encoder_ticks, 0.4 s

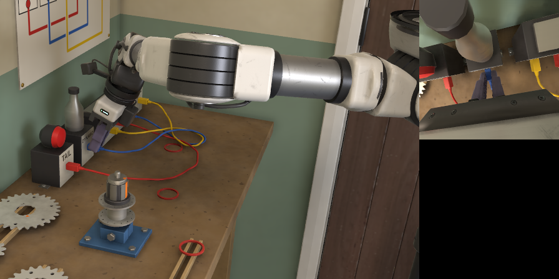R joints -32 98 103 101 106 66 111, 813 -156 45, 38 -4 -92, -9 -100 1, 12. Torso joints 596. Base. Camera 453 935 586, 11 -90 -41, -99 -15 8
1679,3161,3221,3201,3257,2798,3309,12,596,0,0,2048

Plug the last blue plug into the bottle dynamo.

1678,3161,3221,3202,3257,2798,3309,29,596,0,0,2048
